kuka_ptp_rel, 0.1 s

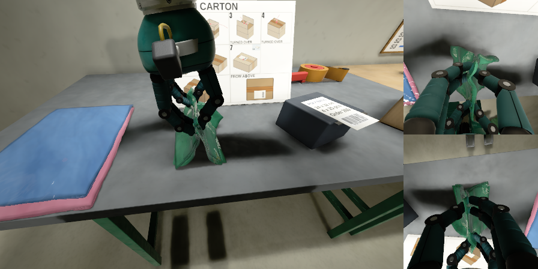R joints 89 32 -75 103 82 -94 1, 391 -19 92, 1 -12 -99, 4 99 -12, 0, tips 0 -13 146, 12 4 146, -12 4 146. L joints 85 27 -65 79 79 -87 156, 492 -21 90, 0 -11 -99, -3 -99 11, 0, tips 0 10 144, 12 -4 146, -12 -5 146. Torso joints 474. Base. Head -7 40. Camera 192 -10 235, 76 -9 -65, -12 -99 0

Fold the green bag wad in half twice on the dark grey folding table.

R: PTP_REL {A1 1.08, A2 -0.68, A3 -0.55, A4 -0.91, A5 0.97, A6 -2.00, A7 0.02}
L: PTP_REL {A1 -0.11, A2 0.83, A3 0.18, A4 0.66, A5 1.33, A6 2.01, A7 -0.19}
